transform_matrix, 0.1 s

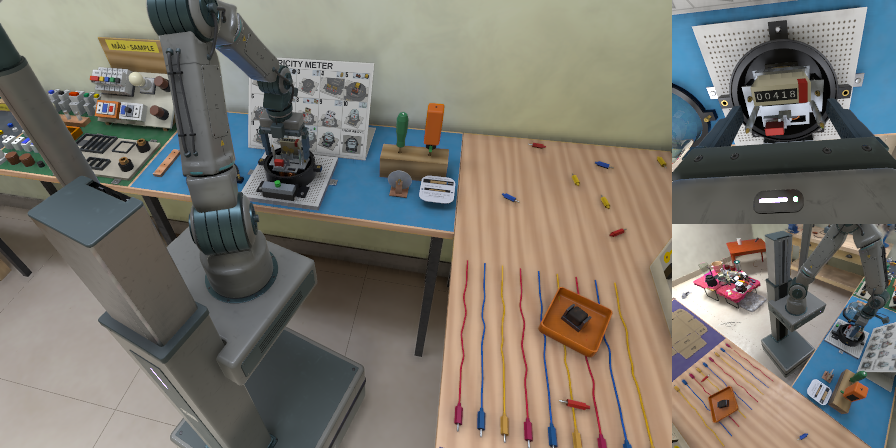R 447 134 97, 0 0 -100, 26 -96 0, 105. Base. Camera -325 -520 824, 58 38 -72, 50 -87 -6
matrix: 0.965 0.264 0.001 0.447 0.264 -0.965 -0.001 0.134 0.000 0.001 -1.000 0.097; gripper: 0.105
base: 0.000 0.000 0.000

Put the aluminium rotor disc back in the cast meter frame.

matrix: 0.965 0.263 0.002 0.447 0.263 -0.965 -0.003 0.134 0.001 0.003 -1.000 0.103
